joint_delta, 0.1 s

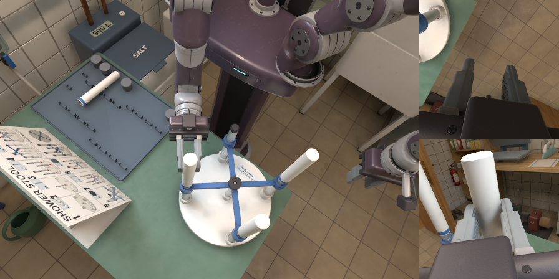R joints -40 28 67 85 1 -91 0, 432 125 342, 77 64 1, 64 -77 0, 29. L joints 66 24 4 127 0 24 137, 189 476 335, 0 0 -100, -38 93 0, 36. Torso joints 927. Base. Camera 617 243 968, -39 -18 -90, -60 79 10

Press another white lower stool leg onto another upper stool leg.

R498485499514502508502471 L500499499500500502499500 B500500500
